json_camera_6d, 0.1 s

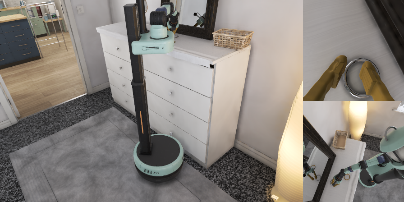R 172 -585 1803, -1 31 95, 99 -11 5, 23. Camera 1495, -7 -85 -52
{"arm": {"position": [0.172, -0.585, 1.803], "rotation": [-0.116, -0.946, 0.304, 0.993, -0.107, 0.047], "gripper": 0.023}}

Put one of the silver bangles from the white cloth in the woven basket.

{"arm": {"position": [0.167, -0.576, 1.806], "rotation": [-0.133, -0.946, 0.297, 0.991, -0.121, 0.059], "gripper": 0.023}}
